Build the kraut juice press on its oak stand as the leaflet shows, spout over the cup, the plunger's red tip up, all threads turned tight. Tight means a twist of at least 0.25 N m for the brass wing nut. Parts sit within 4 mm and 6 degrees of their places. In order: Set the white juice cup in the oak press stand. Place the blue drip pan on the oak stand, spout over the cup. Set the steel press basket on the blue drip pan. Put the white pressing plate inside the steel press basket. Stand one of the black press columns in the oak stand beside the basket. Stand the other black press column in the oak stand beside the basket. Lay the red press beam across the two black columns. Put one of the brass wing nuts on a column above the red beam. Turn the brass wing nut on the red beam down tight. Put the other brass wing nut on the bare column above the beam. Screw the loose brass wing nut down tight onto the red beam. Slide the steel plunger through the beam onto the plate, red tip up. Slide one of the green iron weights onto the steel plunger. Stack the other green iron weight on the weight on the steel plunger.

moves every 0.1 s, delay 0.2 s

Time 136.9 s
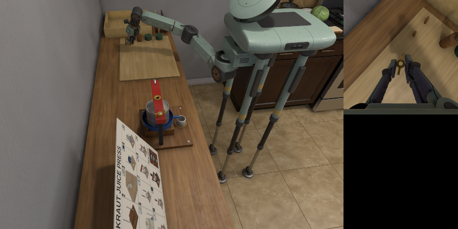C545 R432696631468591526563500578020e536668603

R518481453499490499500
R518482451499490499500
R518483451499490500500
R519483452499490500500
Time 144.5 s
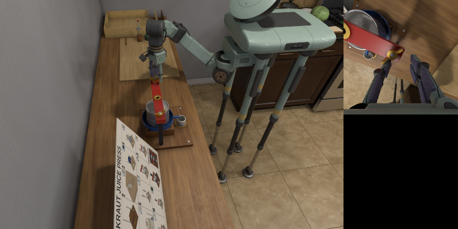C545 R489664480500600500444499583048e513643558

R475500490499498501500
R474500499500498501500
R478500509500498500500
R483500518500498500500
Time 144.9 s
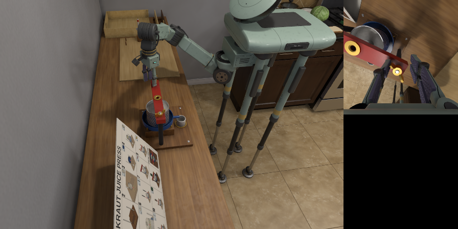C545 R480664473500600500441500581048e510643549

R492500523
R502500524500498501500
R513500522
R520500516500498500500
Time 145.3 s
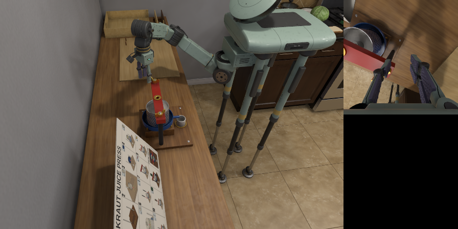C545 R475664482500600500439500579048e510645554

R524500508
R525500498500498499500
R521499488500497499500
R514500480
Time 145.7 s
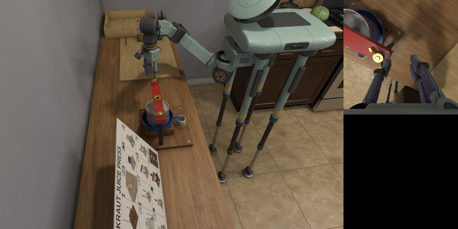C545 R485664486500600500437500577047e513645561

R504500474500498500500
R494500474500498500500
R484500479500498500500
R480500484500498500500
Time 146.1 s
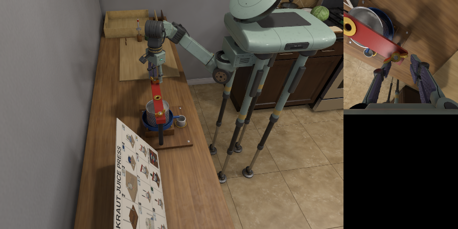C545 R487664476500600500434500575047e511643554

R486500491
hold
R499500501
hold
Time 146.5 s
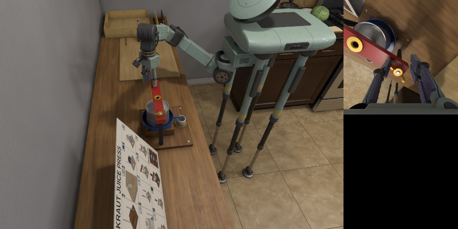C545 R481664472500600500433500574048e509643548

R498500501
R489500504
R480499508500499501500
R480499516500498501500
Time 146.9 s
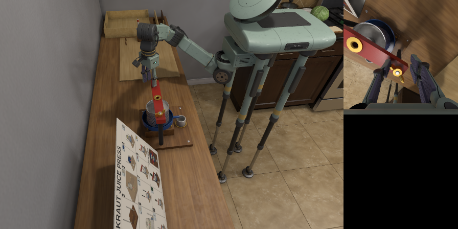C545 R480664473500600500433500574048e509644548

R487499522500498500500
R498500524500498500500
R507500524500498500500
R517500519500498500500
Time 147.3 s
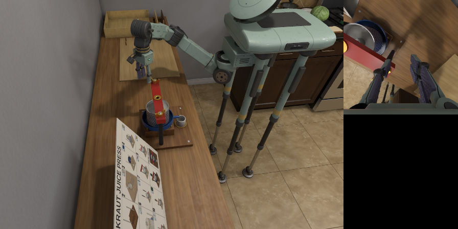C545 R474664480500600500431500572048e509644550

R523499512500498500500
R524499501500497500500
R523500492
R517500483500498499500
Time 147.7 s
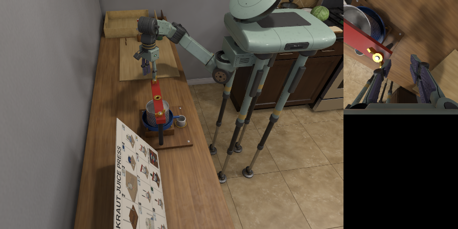C545 R481664486499600499429500570048e512645560

R509500477500498499500
R499500474500498500500
R489500475500498500500
R481500481500498500500
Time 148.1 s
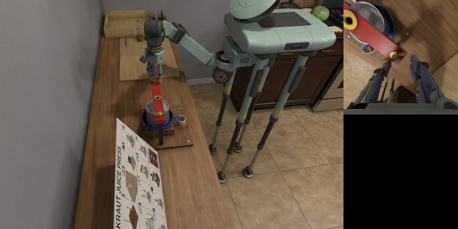C545 R487664479500600500427500568048e512644557

R476500490500498500500
R475500501
R478501510499498501500
R485501518499498501500
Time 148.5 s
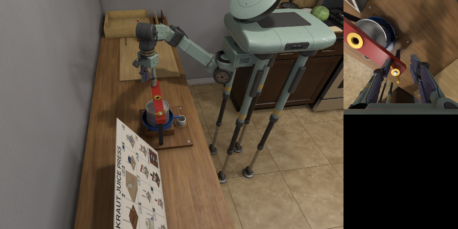C545 R479663472500600500424500565048e509643547

R493500524500498500500
R503500525
R512500522500498501500e509498525
R520499516
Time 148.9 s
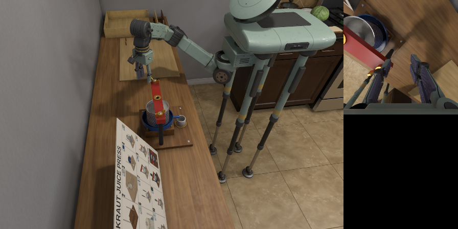C545 R474664482500600499423500563048e510645553

R525499508500498500500
R524500496501497499500
R520500486501497499500
R512500477
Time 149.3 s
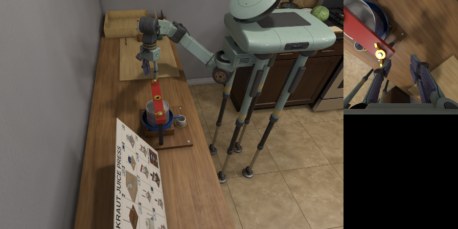C545 R482664486499600499421500561047e513644560

R504500473500498500500
R493500475500498500500
R488500479499497500500
R496501491499491500500
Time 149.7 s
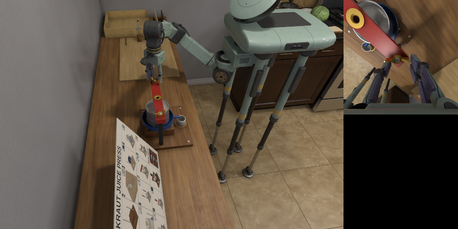C545 R485664475499600500419499558048e511642552

R507502503500486500500
R508501506500490500500
R503500503
hold
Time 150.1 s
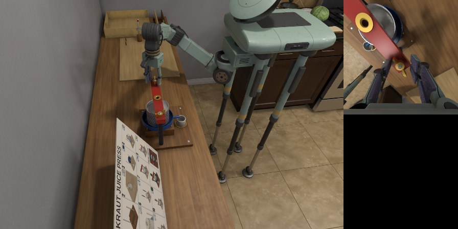C545 R486664474500600500411500546048e510644550

R500500500500500500462
hold
hold
hold
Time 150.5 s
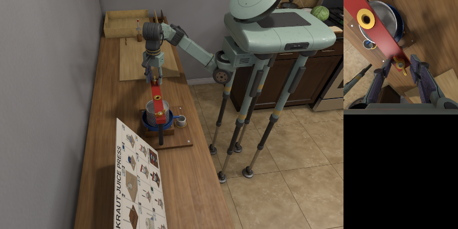C545 R486664474500600500411500545042e510644551

hold
hold
hold
hold
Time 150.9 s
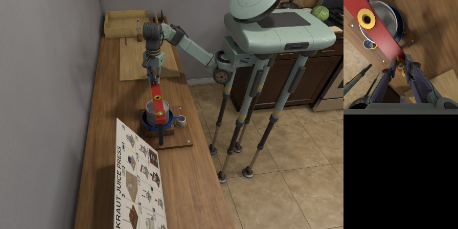C545 R486664474500600500411500545021e510644551

hold
hold
R499500501500504500500
R499500500500523500500
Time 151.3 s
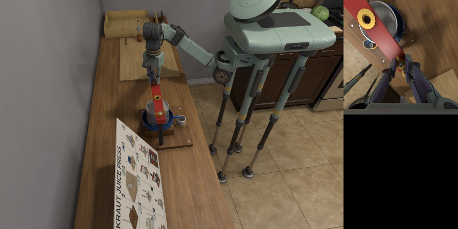C545 R486664474500600500411500545020e510644551

R499500500500542500500
R500500500500551500500
R500500501500553500500e509489503
R500500501500554500500e503496502
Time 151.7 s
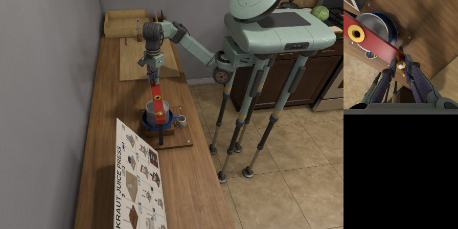C545 R486664474500600500445500583020e514639552

R500500500499551500500e501499501
R500500500499541500500e500500500
R500500500500531500500e500501500
R500500500500518500500
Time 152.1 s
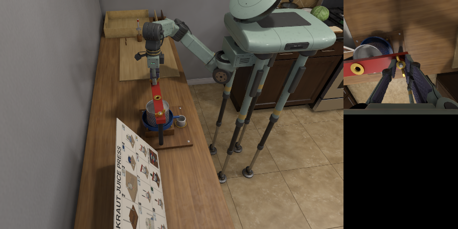C545 R486664474499600500508501600020e515638553

hold
hold
R500500500501504500517
hold
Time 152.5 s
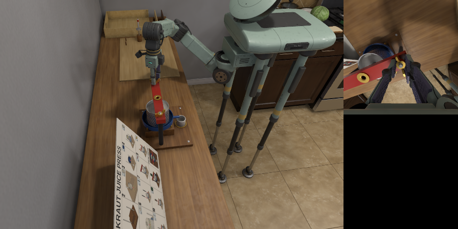C545 R486664474499600499526501596020e514638553

hold
hold
hold
hold
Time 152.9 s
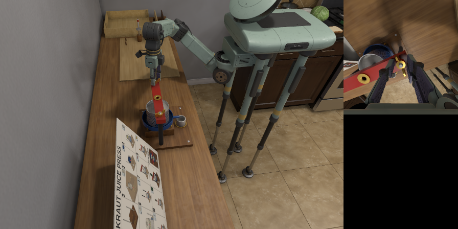C545 R486664474499600500529500596035e515638553

hold
hold
R500488500e498500496
R500477501e497500491
R501478504e500499495
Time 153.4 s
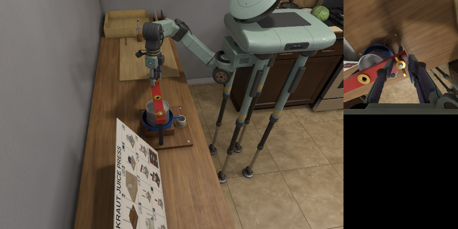C545 R486662474499600500530500595038e514637552

R500485511500500501500e502499504
R499491526500501504500
R498495541501502506500
R498497550502503506500
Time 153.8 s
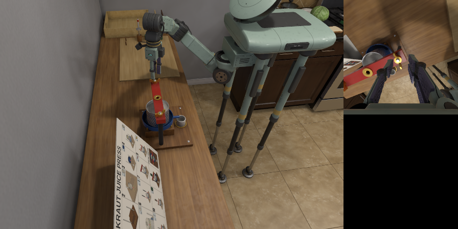C545 R486655480497600500530501595038e516637555

R497499553503504506496
R495502554504504507500e523502540
R494504553504504506500e524504538
R494505553503504506500
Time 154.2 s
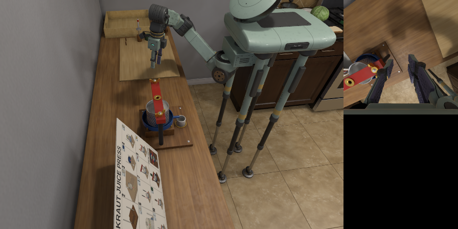C545 R485654500488599503534501594035e522638568

R493505554503504506500
R492505552503505506500
R491505552504505506500
R491506553504505506500
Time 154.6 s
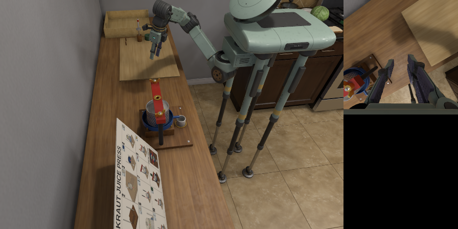C545 R482657526478597509541501591034e535642588

R491506553503505506500e528509526
R490506553503505506500
R490506553504505506500
R489507553504505506500e528508518
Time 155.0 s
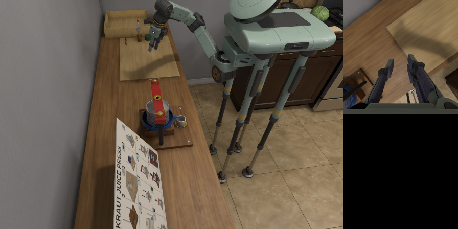C545 R479659546471595514547501588034e543646597

R489506553504505506500
R489505551504505505500
R488506552504505505500
R487506553504505506500
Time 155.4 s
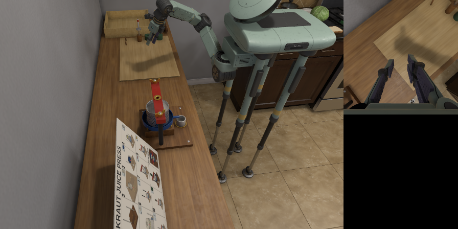C545 R475662570464591522553501585034e555650606

R488506553504506506500
R488506552504506506500
R487506553504505506500
R487506552504505505500
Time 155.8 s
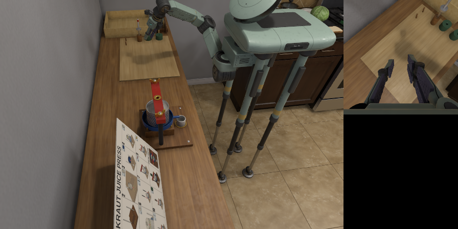C545 R469664593459586530560500580034e563656611

R487506551505505505500
R486506551505505505500
R486505551504505505500
R485506552504505505500
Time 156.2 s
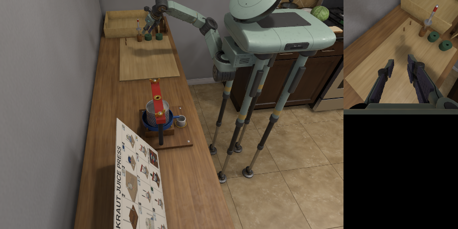C545 R463667618456581539566500575034e568661614

R485506551505505505500
R485506550505505505500e494511502
R485506550504505505500
R484507550504505505500
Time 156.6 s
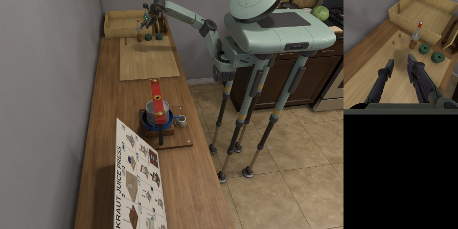C545 R458670639454576547571500570034e567664615

R484507549505504504500
R485507544505504504500
R487507535503503503500
R490506524502502502500
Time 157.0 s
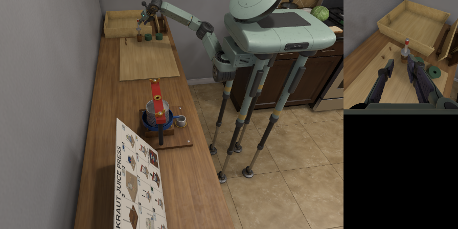C545 R452673661454570554576500565034e563668615

R492505513
R494504506
R496503503501500501500
hold
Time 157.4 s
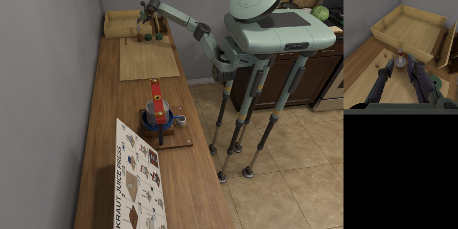C545 R449676671454568557577500563034e557670614

hold
hold
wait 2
R495507505500501500500
R491513511
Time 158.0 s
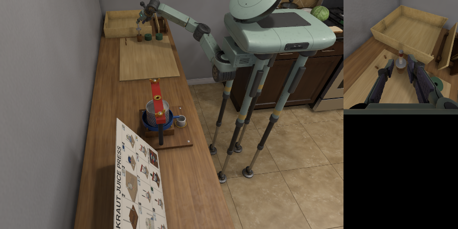C545 R448676671453567557577500563034e557670614

R488518514
R488518514
R490514511
R493509508
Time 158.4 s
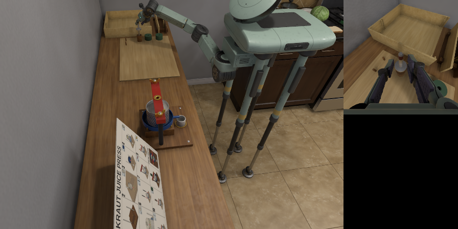C545 R445681675454567558578500563034e553672613

R497504505
hold
hold
R500500500500500501466
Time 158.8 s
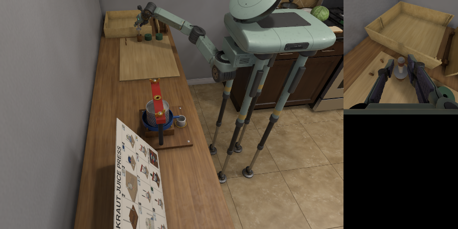C545 R442686679454567558578500563034e550674612

hold
R500500500500500500500
hold
hold
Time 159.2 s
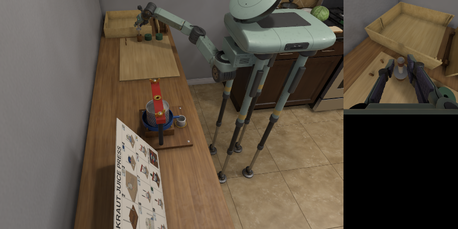C545 R442686679453567558578500563026e550674612

hold
hold
hold
hold
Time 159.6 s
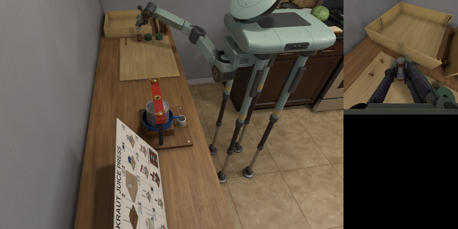C545 R442686680454567558578500563011e550674612

hold
R499492499
R500483499
R500475499
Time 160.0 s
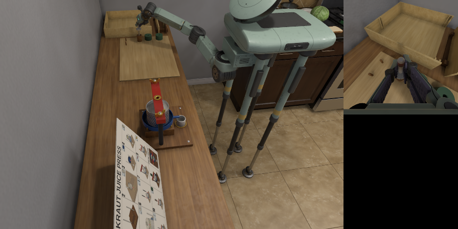C545 R442686679454567558578499563011e550674612

R500472499
R500475499
R500478498
R501481491500499501500
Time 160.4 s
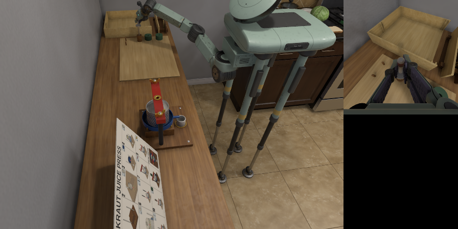C545 R442676679454567558578499563011e546668609

R503483482500497500500
R505482468500494500500
R508481457500492500500
R508481450500491500500
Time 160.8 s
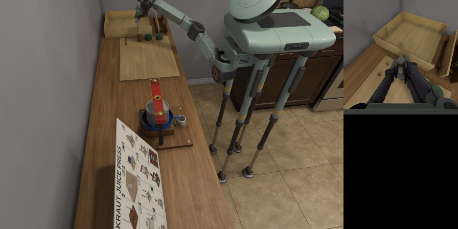C545 R442668673451567556576500565011e550665610

R509482448499491500500
R509483448499491499500
R509483447500490499500
R509484447500490500500e511498503
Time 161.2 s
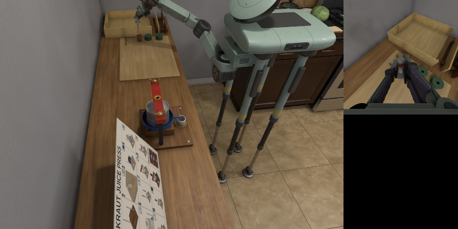C545 R445661655445566551568500573011e558663612

R510484447499490500500
R510485447499490500500
R510485447500490500500
R510485447500490500500
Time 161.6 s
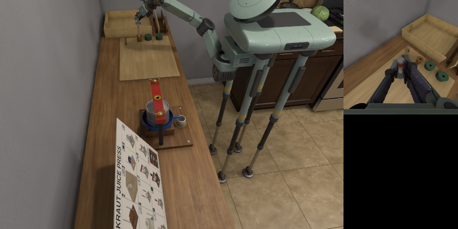C545 R450653629438567541555500583011e564660613

R510485447499489499500
R510486447499489499500
R511486446500490500500
R511486446500490500500
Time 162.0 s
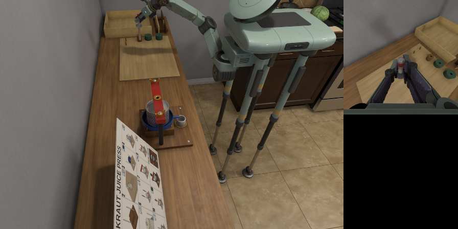C545 R454647606432567531542500591011e565657612

R511486446500489500500
R511486446499489500500
R511486447499490500500
R511487447500489500500e485493492
